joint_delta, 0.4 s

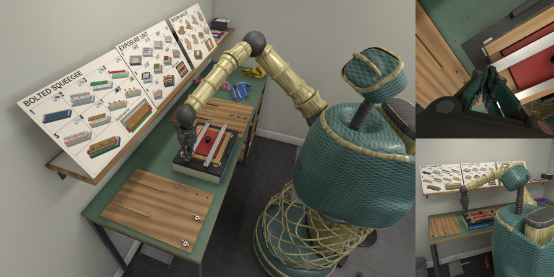R joints 132 17 48 96 -49 -65 116, 743 1 147, 0 0 -100, -88 -48 0, 3. Torso joints 493. Camera 603 747 937, 4 -74 -68, -100 -8 2

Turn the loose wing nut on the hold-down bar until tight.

R502499497500503501513522
